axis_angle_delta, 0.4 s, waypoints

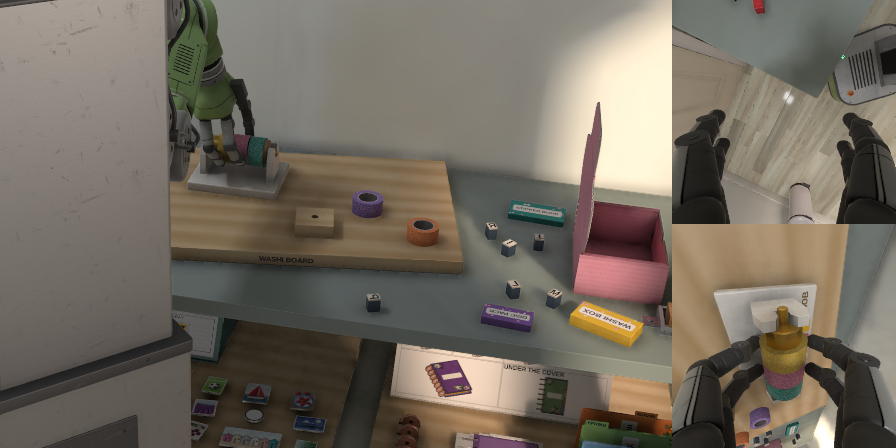R 419 -542 907, 5 -36 -93, 69 -67 30, 49, tips 19 -32 147, 18 33 146, -18 32 146, -18 -32 147. L 527 -25 986, 5 -12 -99, -93 35 -9, 126, tips 18 74 147, 18 -74 147, -18 -74 147, -18 74 147. Base. Camera -1071 347 1707, 70 -53 -48, -57 -82 6

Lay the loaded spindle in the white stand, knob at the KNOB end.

right position: 0.0 0.0 0.0; gripper: 7.1; thumb: 0.0 -1.1 0.0; index: 0.0 1.0 0.0; middle: 0.0 1.2 0.0; ring: 0.0 -1.2 0.0
left position: 0.0 0.0 0.0; rotation: -0.99 -0.11 0.01 0.1
base: 0.0 0.0 0.0
